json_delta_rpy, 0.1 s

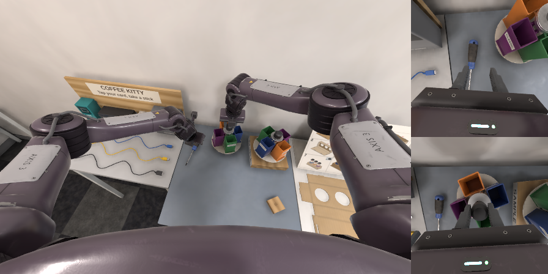R 641 -130 172, 20 -3 -98, -12 -99 0, 34. L 579 42 134, 39 -16 -91, -37 -93 1, 44. Base. Camera 132 0 792, 58 -1 -82, -1 -100 0

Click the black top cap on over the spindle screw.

{"right": {"position": {"x": 1.1, "y": 0.0, "z": -0.4}, "rotation": {"roll": 0.0, "pitch": 0.0, "yaw": 0.4}, "grip": 0.20}}
